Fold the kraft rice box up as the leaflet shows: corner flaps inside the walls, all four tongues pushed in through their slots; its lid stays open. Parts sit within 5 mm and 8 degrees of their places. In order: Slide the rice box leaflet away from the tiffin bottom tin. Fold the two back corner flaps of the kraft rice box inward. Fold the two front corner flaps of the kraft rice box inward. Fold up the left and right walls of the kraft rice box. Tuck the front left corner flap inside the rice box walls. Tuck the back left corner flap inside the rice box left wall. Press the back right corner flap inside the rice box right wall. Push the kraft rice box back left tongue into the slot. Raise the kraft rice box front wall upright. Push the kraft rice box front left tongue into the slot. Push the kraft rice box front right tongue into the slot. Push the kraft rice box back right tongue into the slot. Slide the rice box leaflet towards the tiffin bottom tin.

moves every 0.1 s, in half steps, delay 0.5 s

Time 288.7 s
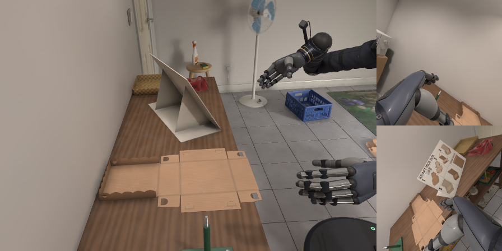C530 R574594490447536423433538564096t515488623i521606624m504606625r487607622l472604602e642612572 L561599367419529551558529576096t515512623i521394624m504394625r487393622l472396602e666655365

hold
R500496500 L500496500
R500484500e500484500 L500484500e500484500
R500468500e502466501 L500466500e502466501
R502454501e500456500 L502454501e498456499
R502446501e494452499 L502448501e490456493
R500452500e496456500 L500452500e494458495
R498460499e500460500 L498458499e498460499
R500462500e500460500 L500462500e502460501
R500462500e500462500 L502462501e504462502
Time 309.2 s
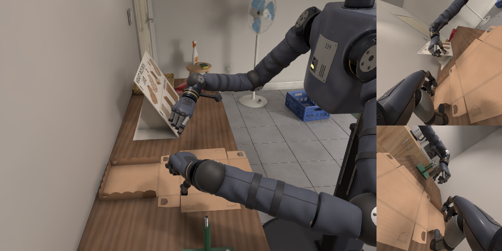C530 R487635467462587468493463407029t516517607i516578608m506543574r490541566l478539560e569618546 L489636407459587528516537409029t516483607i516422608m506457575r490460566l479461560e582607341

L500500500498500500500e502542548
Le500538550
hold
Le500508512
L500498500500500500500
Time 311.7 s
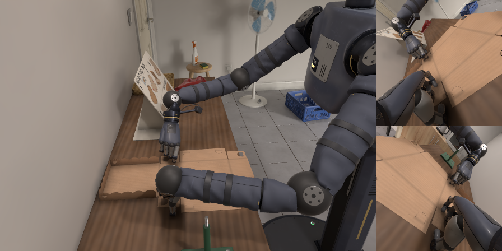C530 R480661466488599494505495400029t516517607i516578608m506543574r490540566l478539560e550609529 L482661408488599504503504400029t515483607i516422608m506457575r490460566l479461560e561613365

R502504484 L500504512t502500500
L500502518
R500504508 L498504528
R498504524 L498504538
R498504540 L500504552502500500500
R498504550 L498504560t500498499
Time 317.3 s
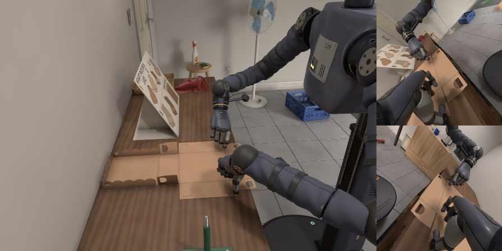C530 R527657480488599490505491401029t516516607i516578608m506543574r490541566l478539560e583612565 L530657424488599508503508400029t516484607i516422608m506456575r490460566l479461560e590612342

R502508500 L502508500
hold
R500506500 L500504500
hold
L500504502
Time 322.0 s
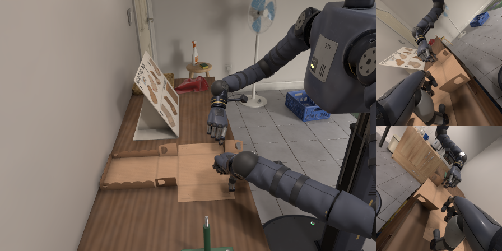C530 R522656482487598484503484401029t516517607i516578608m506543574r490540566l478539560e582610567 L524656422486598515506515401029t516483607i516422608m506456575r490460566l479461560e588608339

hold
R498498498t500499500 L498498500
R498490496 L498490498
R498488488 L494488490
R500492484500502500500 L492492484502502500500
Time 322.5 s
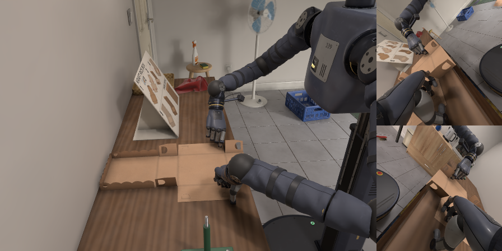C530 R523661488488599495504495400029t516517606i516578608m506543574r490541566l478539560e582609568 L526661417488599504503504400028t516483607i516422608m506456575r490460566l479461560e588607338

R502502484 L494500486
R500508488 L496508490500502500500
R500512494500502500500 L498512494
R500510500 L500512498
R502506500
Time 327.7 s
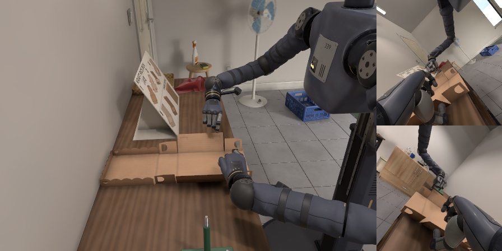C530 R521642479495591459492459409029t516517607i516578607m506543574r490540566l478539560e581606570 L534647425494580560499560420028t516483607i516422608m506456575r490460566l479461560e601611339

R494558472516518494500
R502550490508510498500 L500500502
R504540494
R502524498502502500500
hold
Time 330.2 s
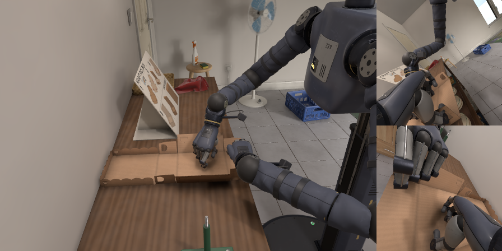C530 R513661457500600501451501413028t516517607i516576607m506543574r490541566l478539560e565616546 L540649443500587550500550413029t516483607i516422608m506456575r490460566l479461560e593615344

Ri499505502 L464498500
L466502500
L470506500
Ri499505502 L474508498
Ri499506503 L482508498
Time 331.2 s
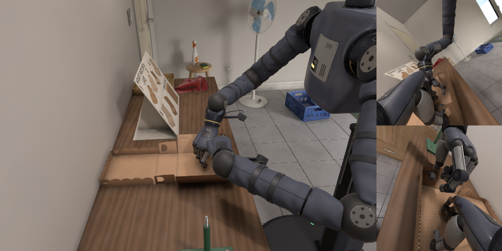C530 R513661457500600501451501413029t516516607i516577607m506543574r490541566l478539560e565616546 L523645442500587550501550413029t516484607i516422608m506456575r490460566l479461560e581615349

L540506474
L520502458
L500488448504496500500
L480472442506492500500
Ri498506502 L452466448500494498500
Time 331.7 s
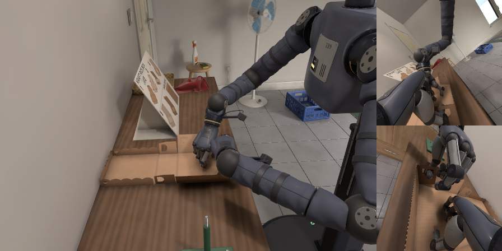C530 R513661457500600500451500413029t516516607i516577607m506543574r490541566l478539560e565616546 L530644442500587550500550413029t516483607i516422608m506456575r490460566l479461560e587614345

L426468463490496498500
L408478481486498504500
Rt499500500 L400492495486500512500e424496529
Ri498506503 L394498501488502520500
L386500501490502524500
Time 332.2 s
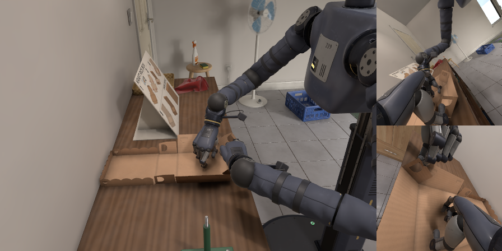C530 R513661457500600500451500413029t517516607i516577607m506543574r490541566l478539560e565616546 L531640429497586552504552414028t516483607i516422608m506456575r490460566l479461560e592608338

L376508505498500524500
L370520507506502524500
L392536509514506520500
L420548511520510514500
L446554512524510510500
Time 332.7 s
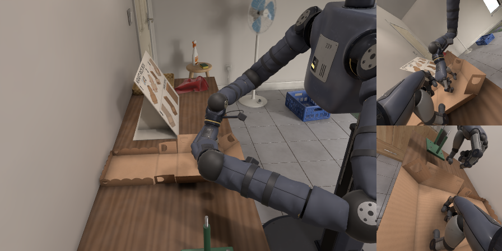C530 R513661457500600500451500413029t516517607i516578607m506543574r490541566l478539560e565616546 L507637425490590542500543410028t516483607i516422608m506456575r490460566l479461560e576607344

L464552518524510508500
L482540514518506506500
L494518506
hold
hold
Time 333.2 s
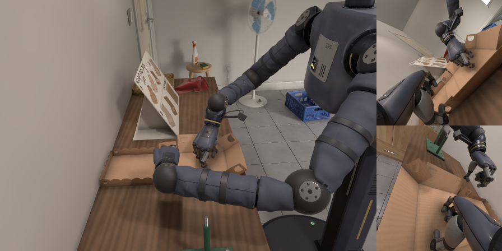C530 R513661457500600500451500413029t516516607i516577608m506543574r490541566l478539560e566616546 L475645428476581553486552415028t516483607i516422608m506456575r490460566l479461560e554609369

hold
hold
L498502500
L496504500
hold
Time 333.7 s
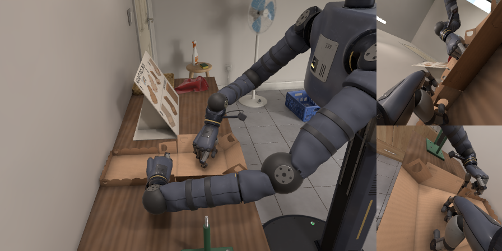C530 R513661457500600500451500413029t516516607i516577608m506543574r490541566l478539560e566616546 L472651431475574563481560422028t516483607i516422608m506456575r490460566l479461560e550608376

hold
hold
L498502512494498498500
L498504526488496498500
L498506536484494500500
L496504540482494500500
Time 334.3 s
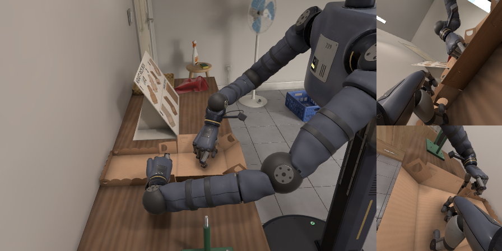C530 R513661457500600500451500413029t516516607i516577608m506543574r490541566l478539560e566616546 L472651431475574562481559422028t516483607i516422608m506456575r490460566l479461560e550608377

Ri498506502 L496504534486496500500e502500498
L498500526494498500500
L498494514498498502500
R498510500 L498488508
Ri499505502 L502486502500500506500
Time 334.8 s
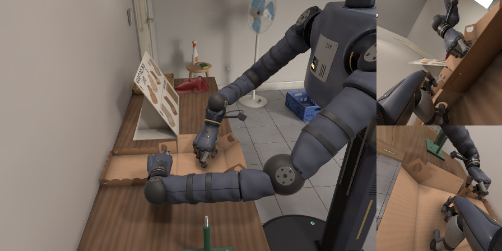C530 R513661457500600500451500413029t516516607i516577608m506543574r490541566l478539560e566616546 L472652437474580554484552416028t516483607i516422608m506456575r490460566l479461560e551610377

L508486500500500510500
L518484498500500514500t500501500
L524480498500500518500
L530482500500500520500
Rt501500500 L534486500500500520500
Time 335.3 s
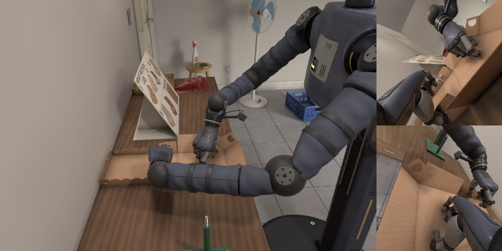C530 R513661457500600500451500413029t516516607i516578607m506543574r490541566l478539560e565616546 L471650442472582549485547413028t516483607i516422608m506456575r490460566l479461560e552610375

L536490500500502522500
L536494500500502524500
L536500500500500524500
R500510502 L534504500500500524500t500499500e546516478
L530508500500500522500t500499499e542514484
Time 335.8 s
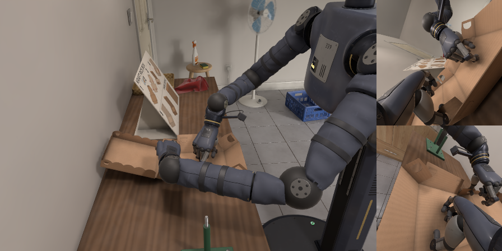C530 R513661457500600500451500413029t516516607i516577607m506543574r490541566l478539560e565616546 L477645442459577549478543413030t516484607i516422608m506456575r490460566l479461560e562615367

L526512500500500518500e538514490
L520510500500500514500
L512510500500500508500
L508510500500500506500
R502504502500498502500 L506510500500500506500
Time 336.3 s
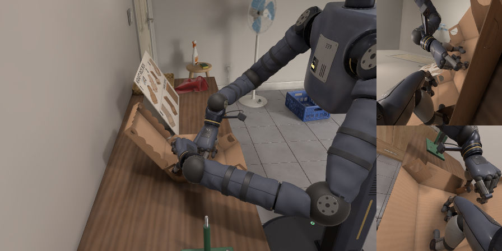C530 R513661457500600500451500413029t516517607i516577607m506543574r490541566l478539560e565616546 L487644442443566549468537413029t516484607i516422608m506456575r490460566l479461560e574620361

R514474510490492522500 L504508500
R524438518478484544500i499504502
R514418530482472546500t499500500i500497499 Lt501501500
R498422540494464538500i501495498 Lt501502500
R486446542498464530500
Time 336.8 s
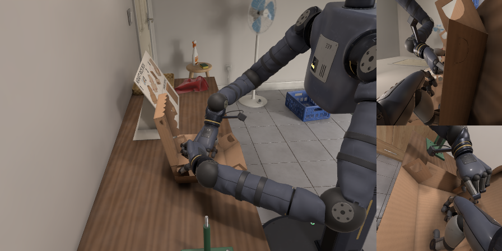C530 R513661457500600500451500413029t516517607i516578607m506543574r490541566l478539560e566616546 L491646442436559549464533413028t516483606i516422608m506456575r490460566l479461560e580622361

R484472542498464522500
R482482546498466520500 Lt501501500
R480486548498466520500e502452538
R476502548498464520500e506472524
R468518548498464520500e510498508
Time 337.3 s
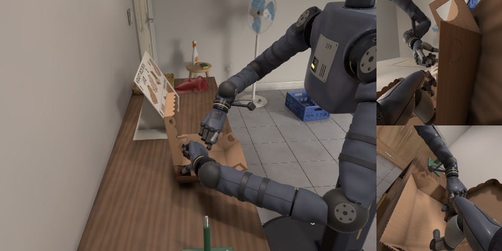C530 R514645463470594486473477406030t516517607i516579608m506543574r490541566l478539560e572609562 L492647442435558549464533413028t516483607i516422608m506456575r490460566l479461560e580623361

R464526546498464522500e512522492
R460536528500464526500e502538474
R454542508504468528500
R458530484508480530500
R468512466510492534500 Lt502501500
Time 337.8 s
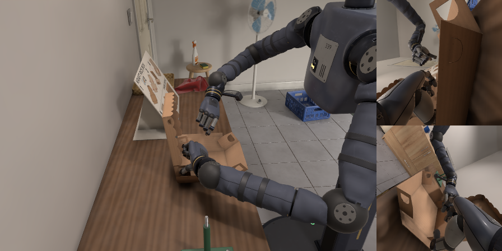C530 R508641476457585471514474404029t516517607i516577608m506543574r490540566l478539560e573596573 L491647442435559549464533413029t516483607i516422608m506456575r490460566l479461560e580623361

R478498466510512538500
R484490472508528540500
R490486480502534534500
R494486482494534526500e542548482
R492488482492534522500e564582454
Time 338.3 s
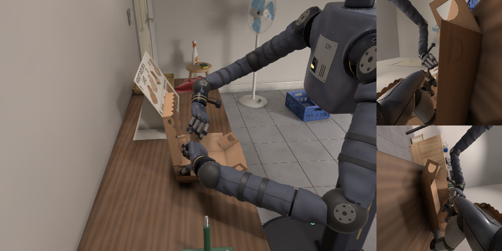C530 R496649479445574461544486411029t516517607i516577608m506543574r490541566l478539560e570604565 L491647442435559549464533413029t516483607i516422608m506456575r490460566l479461560e580623360

R490490484494536520500
R492492492496528514500
R496498498498514506500
hold
hold
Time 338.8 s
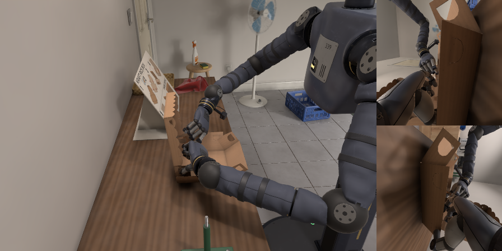C530 R491646473418554481522499402029t516517607i516577608m506543574r490540566l478539560e579614561 L491647442435559549464532413029t516484607i516422608m506456575r490460566l479461560e580623360

Lt501501500
hold
R500500500
L502506500
L506508500
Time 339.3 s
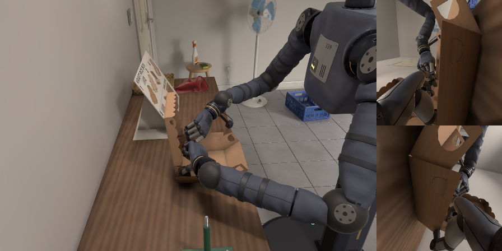C530 R490644472412547494506497400029t516517607i516577608m506543574r490541566l478539560e586622553 L491647442435559549464532413029t516484607i516422608m506456575r490460566l479461560e580623361

Lt501500500
L500504500
hold
hold
R500500500
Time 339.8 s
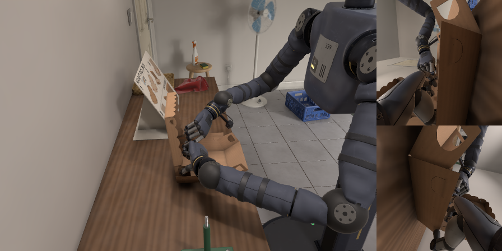C530 R490644472412547494506497400029t516517607i516577608m506543574r490541566l478539560e586622553 L492647442435559549464533413029t516484607i516422608m506456575r490460566l479461560e580623360

hold
L498502500
hold
hold
L496500500
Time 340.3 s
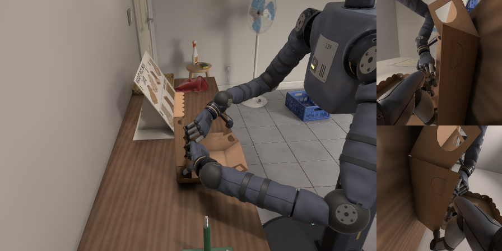C530 R490644472412547494506497400029t516517607i516577608m506543574r490541566l478539560e586622553 L492647442435559549464532413029t516483607i516422608m506456575r490460566l479461560e581623360

L494500500
hold
hold
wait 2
Rt501505500i501495500
R502500498
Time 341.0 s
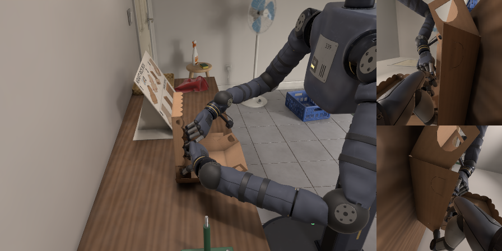C530 R490644472412547494506497400029t516517607i516577608m506543574r490541566l478539560e586622553 L492647442435559549464533413029t516483607i516422608m506456575r490460566l479461560e580623361

Ri501495500
Rt500503500i500495500
Ri500495500
Ri500495500
Rt501501499i501495500
Rt501504499i501495500
Rt501504500i501495500
Rt500504500i500495500
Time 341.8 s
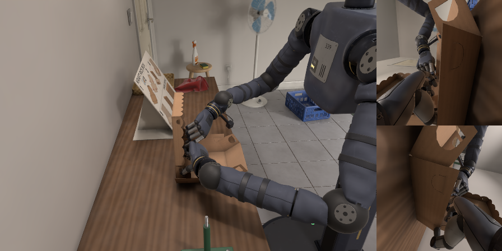C530 R490644472412547494506497400020t516522607i517570608m506543574r490541566l478539560e587623553 L492647442435559549464533413029t516483607i516422608m506456575r490460566l479461560e580623361

Rt500504500i500495500
Rt500504500i500495500
Rt501504500i501495500
Rt501504500i501495500
Rt500504500i500495500
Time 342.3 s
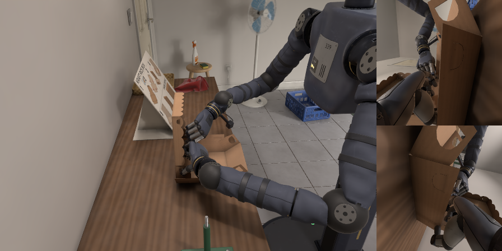C530 R490644472412547494506497400013t517526606i518563608m507543574r490541566l478539560e587623553 L492647442435559549464533413029t516483607i516422608m506456575r490460566l479461560e580623361

Rt500504500i501495500
Rt500504500
Rt500504500i500497500
Rt500504500
Rt500504500
